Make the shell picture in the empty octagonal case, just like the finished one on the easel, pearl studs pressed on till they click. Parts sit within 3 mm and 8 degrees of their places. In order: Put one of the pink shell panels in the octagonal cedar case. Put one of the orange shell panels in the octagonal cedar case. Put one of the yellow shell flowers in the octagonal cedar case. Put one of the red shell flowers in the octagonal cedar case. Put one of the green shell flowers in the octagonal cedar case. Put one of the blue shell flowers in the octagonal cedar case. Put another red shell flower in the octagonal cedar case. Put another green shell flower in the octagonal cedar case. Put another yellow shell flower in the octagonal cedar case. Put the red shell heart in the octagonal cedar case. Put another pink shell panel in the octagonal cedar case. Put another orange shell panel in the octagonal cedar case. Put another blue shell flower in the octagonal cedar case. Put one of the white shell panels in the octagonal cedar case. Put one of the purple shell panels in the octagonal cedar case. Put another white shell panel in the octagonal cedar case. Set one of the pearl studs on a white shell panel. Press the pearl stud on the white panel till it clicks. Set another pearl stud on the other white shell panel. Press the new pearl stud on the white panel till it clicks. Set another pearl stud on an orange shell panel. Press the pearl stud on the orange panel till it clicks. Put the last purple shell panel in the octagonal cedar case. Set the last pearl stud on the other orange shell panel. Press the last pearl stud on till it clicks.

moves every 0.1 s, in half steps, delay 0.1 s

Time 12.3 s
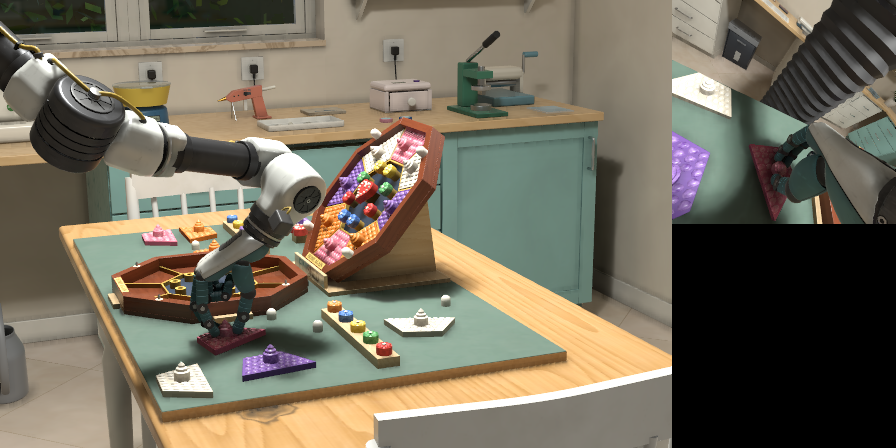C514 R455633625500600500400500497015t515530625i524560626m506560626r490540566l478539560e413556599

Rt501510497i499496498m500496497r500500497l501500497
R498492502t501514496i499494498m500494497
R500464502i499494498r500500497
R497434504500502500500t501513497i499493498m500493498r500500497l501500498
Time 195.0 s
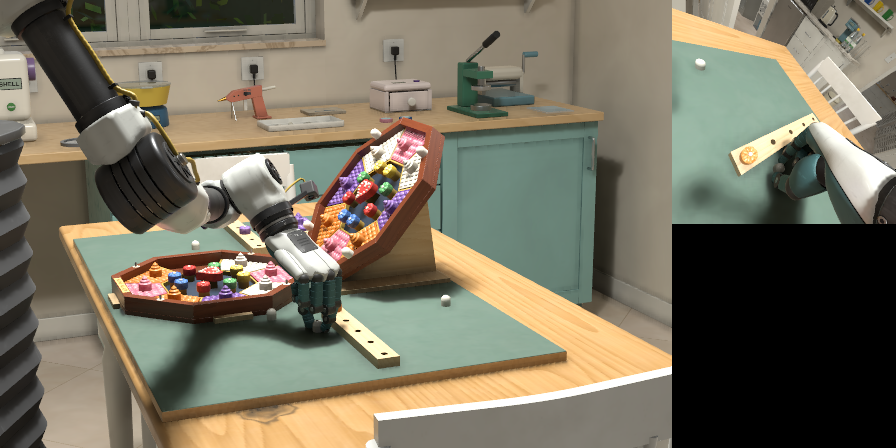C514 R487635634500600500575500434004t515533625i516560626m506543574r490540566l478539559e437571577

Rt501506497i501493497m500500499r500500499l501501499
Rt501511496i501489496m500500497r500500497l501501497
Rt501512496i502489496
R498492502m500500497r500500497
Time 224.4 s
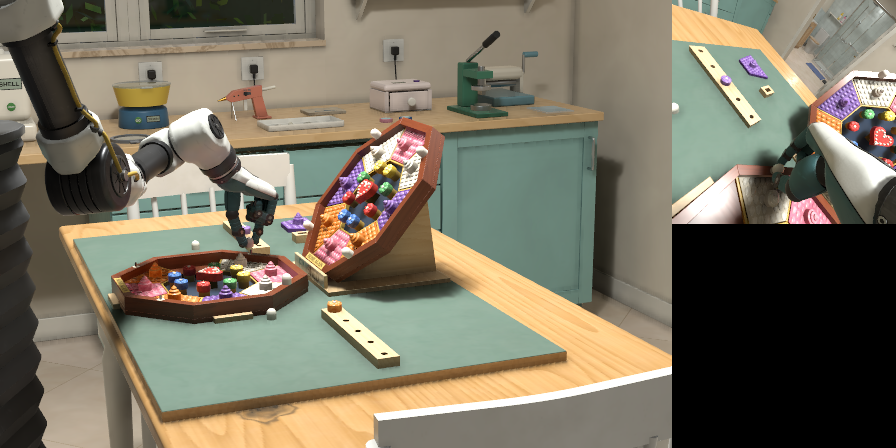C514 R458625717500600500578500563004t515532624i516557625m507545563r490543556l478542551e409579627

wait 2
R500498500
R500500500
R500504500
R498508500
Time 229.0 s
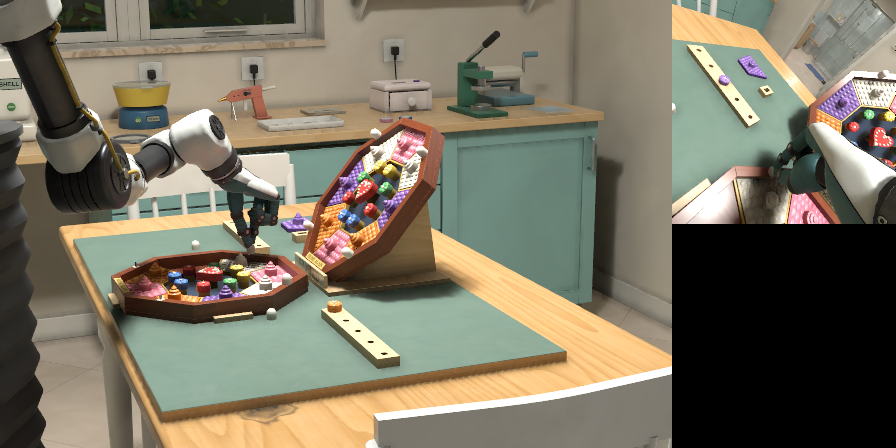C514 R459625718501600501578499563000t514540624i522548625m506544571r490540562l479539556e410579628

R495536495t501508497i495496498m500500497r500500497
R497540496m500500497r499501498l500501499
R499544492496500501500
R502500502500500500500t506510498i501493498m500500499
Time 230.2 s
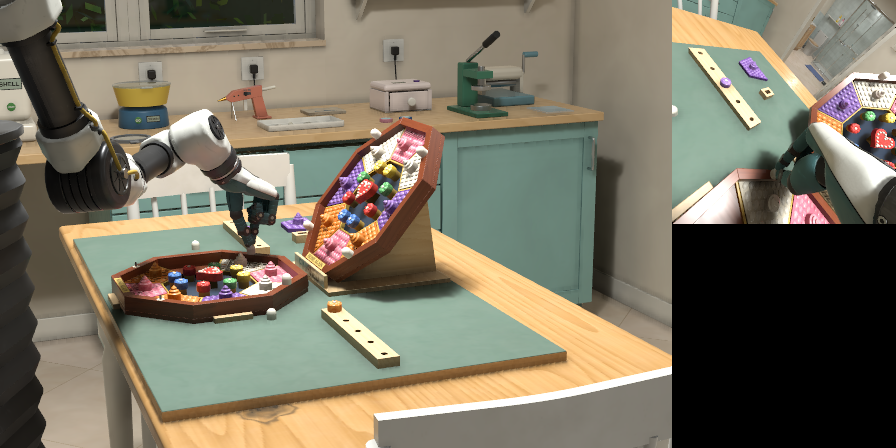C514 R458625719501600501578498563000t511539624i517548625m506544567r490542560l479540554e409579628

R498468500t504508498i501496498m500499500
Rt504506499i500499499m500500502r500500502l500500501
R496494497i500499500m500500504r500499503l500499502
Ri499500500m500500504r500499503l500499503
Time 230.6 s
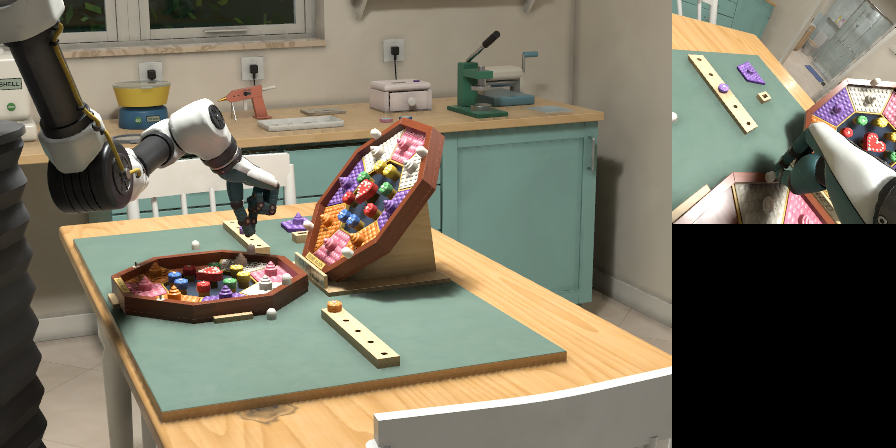C514 R459620719501600502578498563000t512539625i518547624m506544568r490541560l479540555e410579628

Rt503504500i499502501m500500504r500499503l500499503
Rt503507499i500498500
hold
Rm500500499
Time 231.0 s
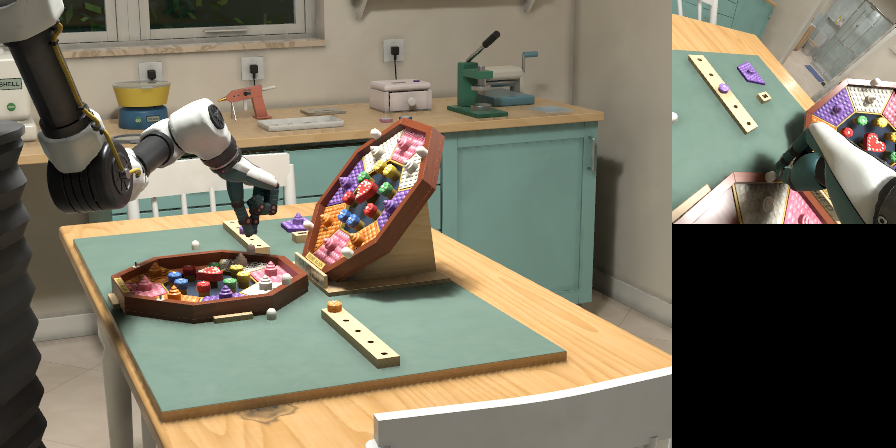C514 R459620719501600502578498563000t512541625i517550625m506544572r490540564l478539558e410579628

Rt503504499i500498500m500500499
Rt503503499i500499500m500500501
Rt503504498r500500501
Rt503505498i501496499m500500501r500501500
Rm500500498r500501499l501501499
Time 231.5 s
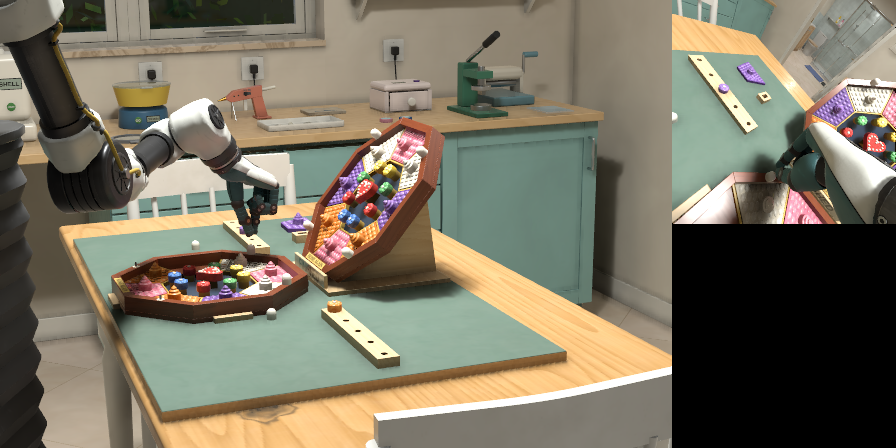C514 R459620719501600502578498563000t512541624i517552626m506544573r490540564l478539558e410579628

R499494492t503504499i501497499
R502488472498500502500t503496500i500505501m500500499l501500500
R507486446496502501500t502486500i498515501m500500502r500500502l500500501
R513488417498504502500t502482500i498521501m500500503l500500502
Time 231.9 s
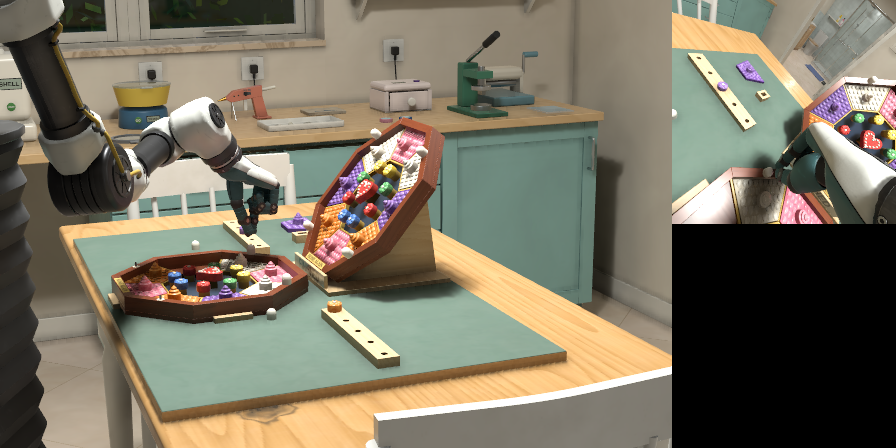C514 R459619714500600500578500563000t514537624i517554626m506544571r490541564l479539558e411580623

R515494399500504500500i498517499m500500503l500500502
R516496393500504500500t500492500r500499501
R514496395500504500500r500499501
R514496395498504500500
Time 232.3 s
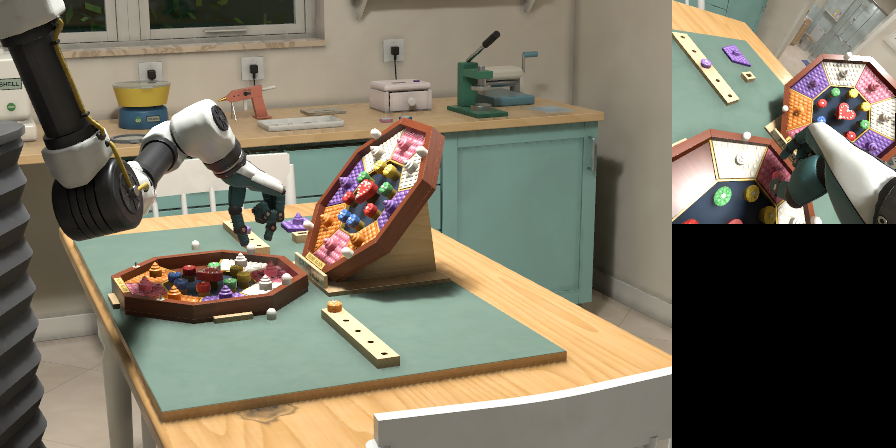C514 R463619693500600501580499560019t514523624i515571625m506544574r490540566l479539560e418582602

R516498395498504500500
R516498397500504500500t500501500
R516498395500504500500
R516498395500504500500
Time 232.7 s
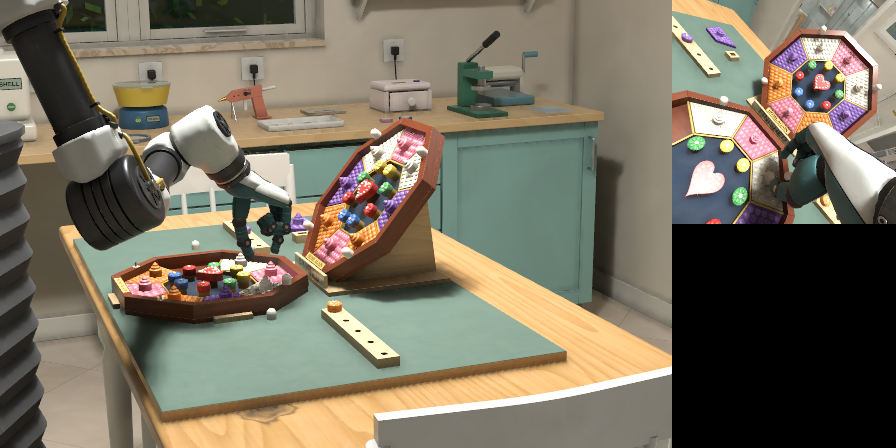C514 R466619674500600501581499558019t514523624i515571625m506544574r490540566l479539560e426578583

R515506399
R512526409498504502500
R510544427
R506550454
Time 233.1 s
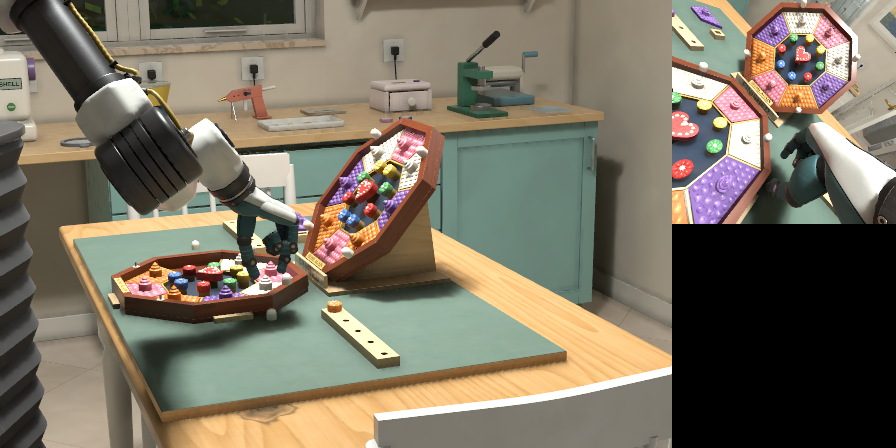C514 R469624652500600500583500556019t514523624i515571625m506544574r490540566l479539560e441559559

R501542480
R499524496
Rt501500500
hold
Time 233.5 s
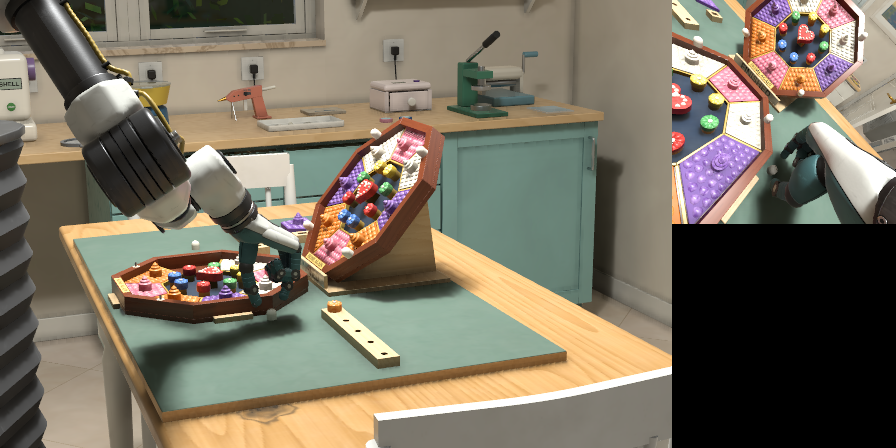C514 R470630649500600500583500556019t515523624i515571625m506544574r490540566l479539560e438561558

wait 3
R499496504
R499496506
hold
hold
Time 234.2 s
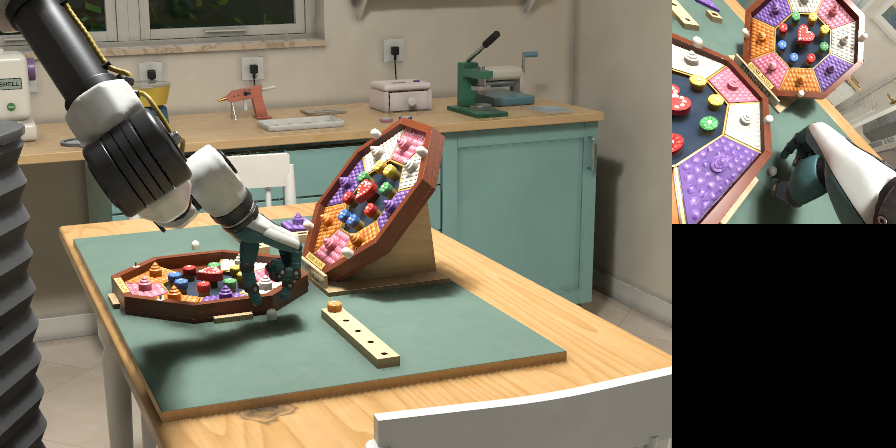C514 R470629650500600500583500556019t515523624i515571625m506544574r490540566l479539560e438561558

hold
R498514500t500505500i500496500
R498530500
R498532500t500505500i500496500
R498520502502500498500t500504500i500496500
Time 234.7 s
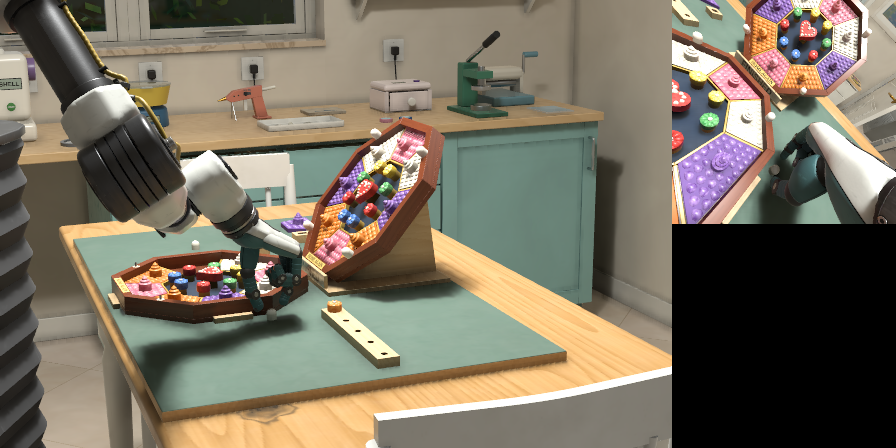C514 R470632649500600500583501556014t515527624i515568626m506544574r490540566l479539560e435563558

Rt500504500i500496500
R498502502t500504500i500496500
Rt500504500i500496500
Rt499504500i500495500
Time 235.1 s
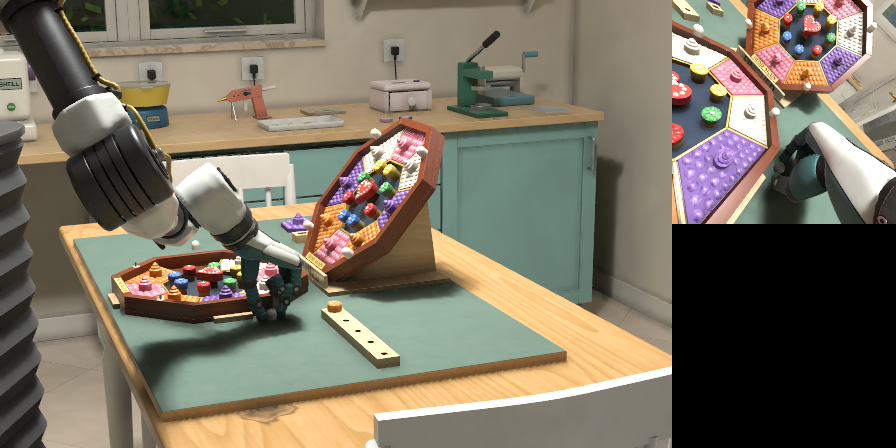C514 R470635649500600501583499556007t515532624i516564626m506544574r490540566l479539560e433565559

Rt499504500i500495500
Rt500505500i501494500
Rt501503499i501496499
R498494502t501507497i501492497m500500498r500500498l500500498
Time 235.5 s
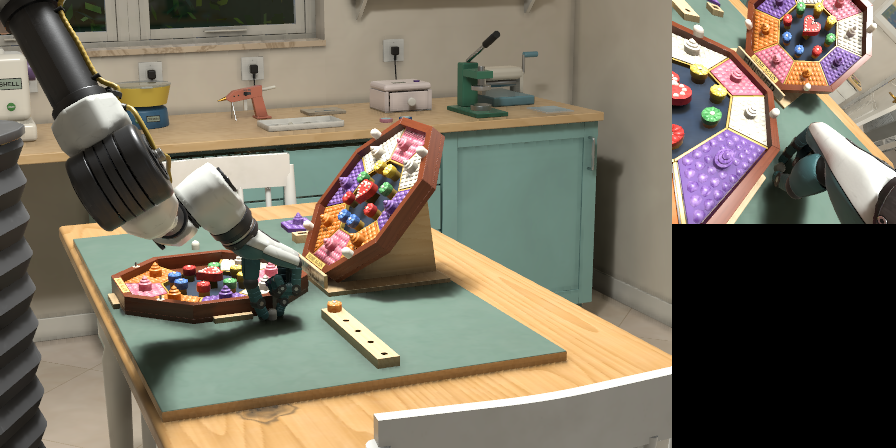C514 R470635649500600501583499556003t515534625i516561627m506544574r490540566l479539560e433565559

R500466502t502511496i502488495m500500497r500500497
R498434502t501510497i501490497l501500497
R481422504498490500500t501506498i501495498m500500497r500500497
R459430507498478500500m500500497r500500497l501501498
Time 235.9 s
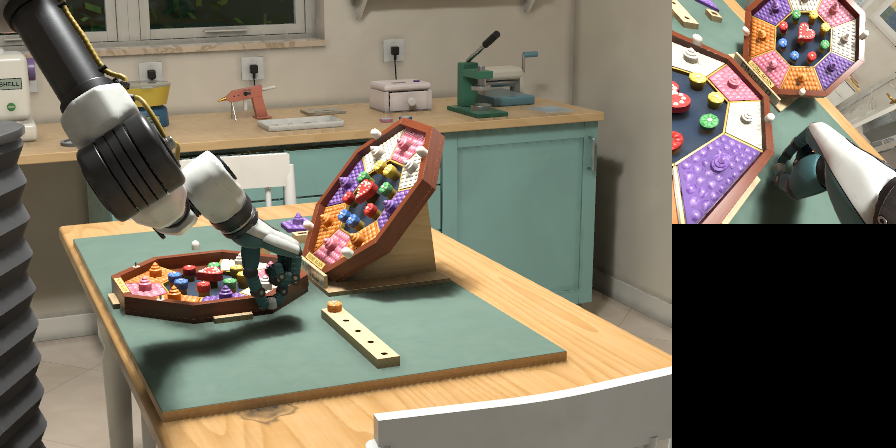C514 R470629649500600501583499556002t515534624i516559625m506544572r490540564l479539558e438561557

R430452509500464500500t501508498i501494498m500500497l500500498
R408474510500454500500t501509498i501493498m500500497r500500497l500500498
R398488511500448502500t501510497i501491497m500500497l500500498
R397496513500446502500i501490497m500500497r500501497l500501498
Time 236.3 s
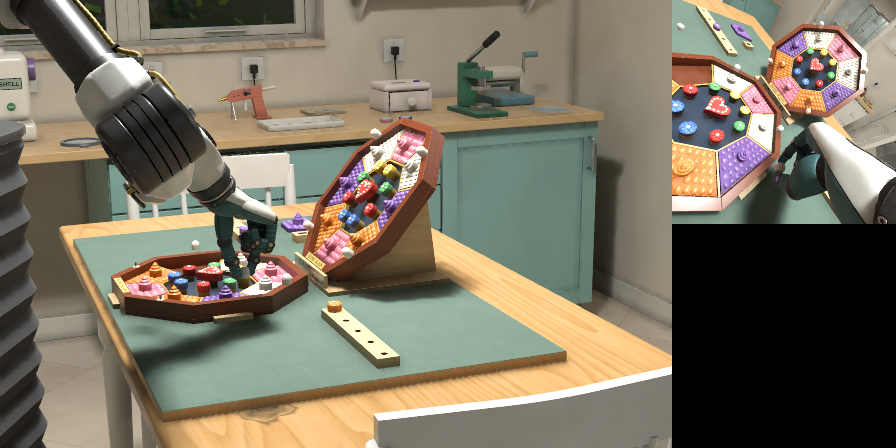C514 R455619650501600500565499576002t515535624i516560625m507544568r490540560l479540555e437557551

R397500513500444500500t501511497i501489497m500500497l500501498
R401504513500446500500i502489497m500500497r500501498l500501498
R414516511500454500500l500501498
R432528509500464500500t501511496m500501498r499501499
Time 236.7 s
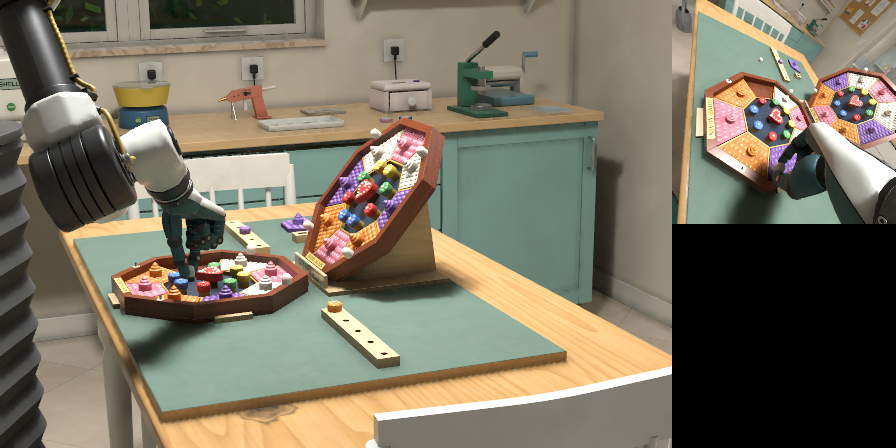C514 R435619653500600501532499595002t515535624i516559625m507544564r490541558l478541552e417567550

R461530505500478502500
R485522504
R498512502r500501499
hold
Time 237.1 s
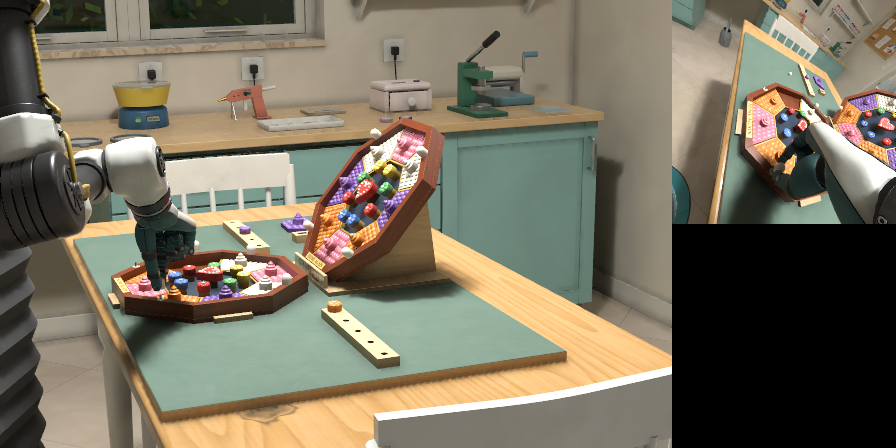C514 R428624653500600501519499598002t515535624i516560625m507545563r490542557l478542551e410570551

hold
hold
hold
R496498501498500498500
R496500499
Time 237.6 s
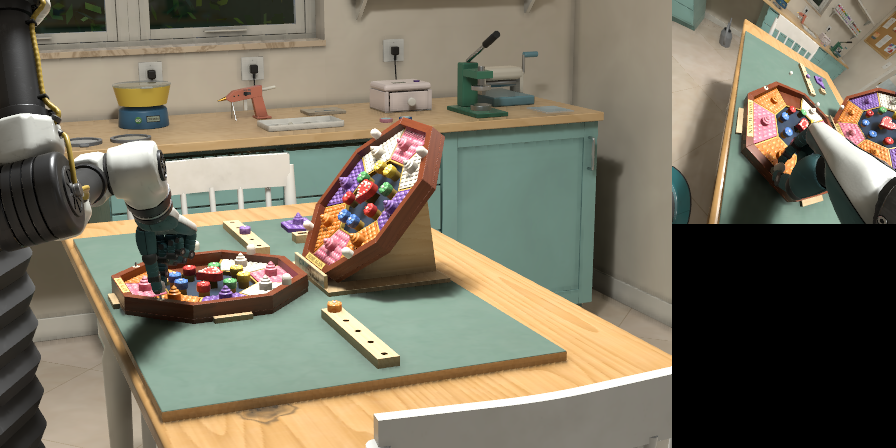C514 R428625653500600501519500598002t515535624i516560625m507545563r490542556l478542551e409570551

R496504501
R498508502
R498510502
R498510502
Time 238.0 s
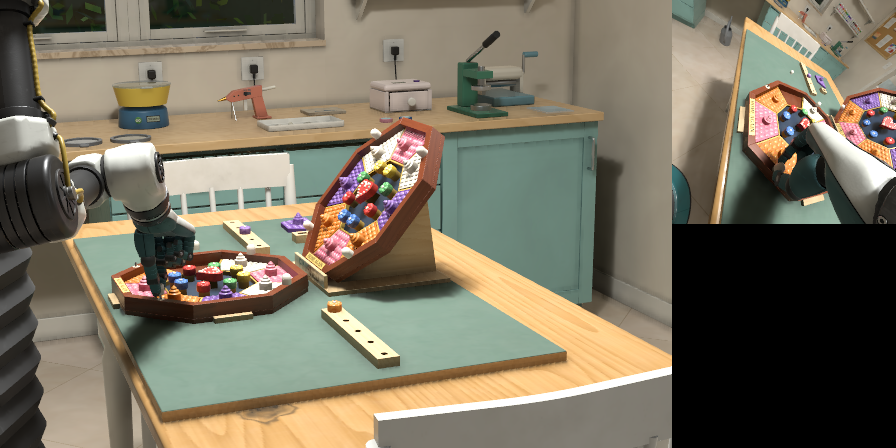C514 R428626653500600500519500598002t515535624i516560625m507545563r490542556l478542551e408571551

hold
hold
hold
Rt502508498i501491497
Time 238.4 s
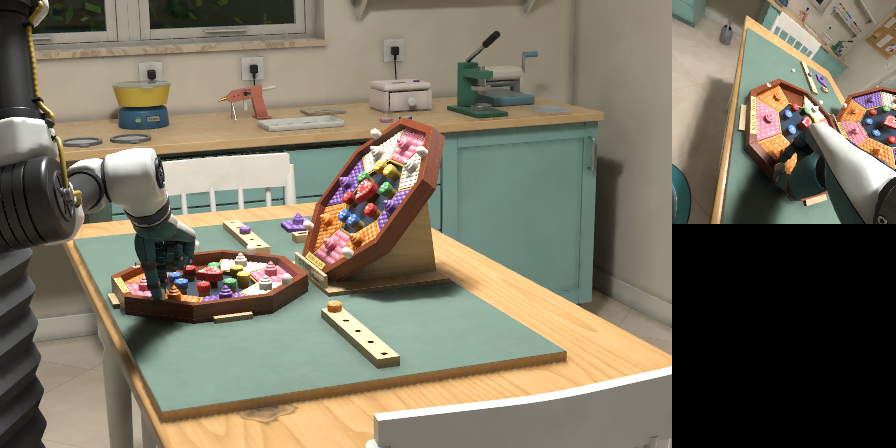C514 R428628653500600500519500598002t515535624i516560626m507545563r490542556l478542551e407571552

R500496502t501503499i500497499
Rt500499500i500501500
R498494502t500497500i500503500
R499480504t500495500i500505500
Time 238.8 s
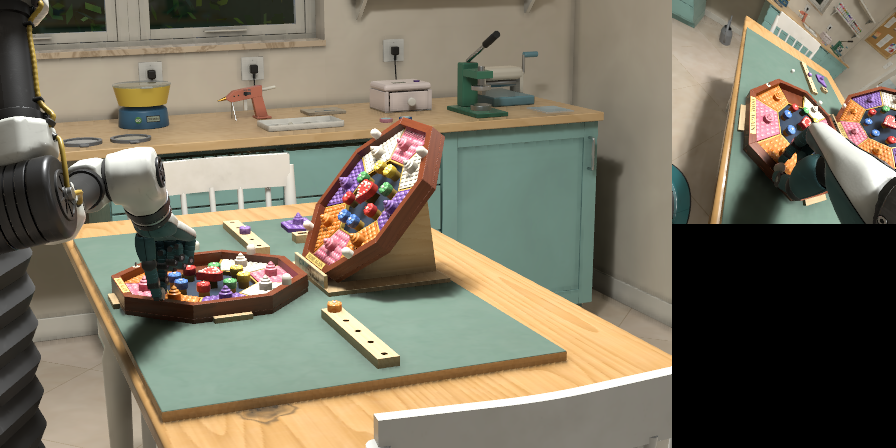C514 R428627653500600500519500598005t515533624i516562626m507545563r490542556l478542551e407571551

R501468506t500494500i499505500m500500503r500498503l500499503
R501474506t500496500i499503500m500499506r500498506
Rm500499504r500500505l501498506
R500496502m500499506r500500503
